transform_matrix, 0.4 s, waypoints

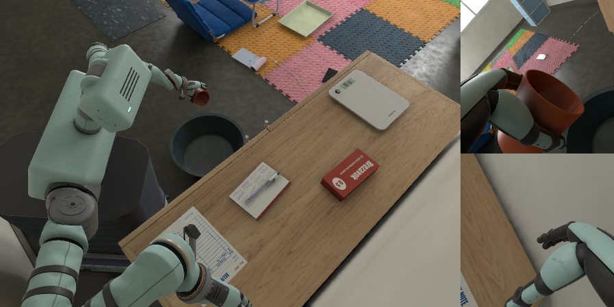R 553 -397 934, 0 0 -100, 93 -37 0, 81, tips 13 -10 103, 18 89 104, 3 90 105. L 363 538 475, 15 2 -99, -76 -64 -12, 65, tips 13 -1 105, 17 -79 105, 3 -78 105. Camera 567 -484 1626, -3 53 -85, 100 5 0
right matrix: 0.373 0.928 -0.004 0.553 0.928 -0.373 -0.001 -0.397 -0.002 -0.003 -1.000 0.934; gripper: 0.081; thumb: 0.013 -0.010 0.103; index: 0.018 0.089 0.104; middle: 0.003 0.090 0.105
left matrix: 0.639 -0.755 0.147 0.363 -0.765 -0.644 0.019 0.538 0.080 -0.125 -0.989 0.475; gripper: 0.065; thumb: 0.013 -0.001 0.105; index: 0.017 -0.079 0.105; middle: 0.003 -0.078 0.105

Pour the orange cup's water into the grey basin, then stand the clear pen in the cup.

right matrix: 0.373 0.928 -0.003 0.553 0.928 -0.373 0.000 -0.397 -0.001 -0.003 -1.000 0.934
left matrix: 0.555 -0.752 0.357 0.400 -0.707 -0.652 -0.275 0.508 0.439 -0.099 -0.893 0.544; gripper: 0.050; thumb: 0.015 -0.024 0.104; index: 0.017 -0.063 0.106; middle: 0.004 -0.070 0.105
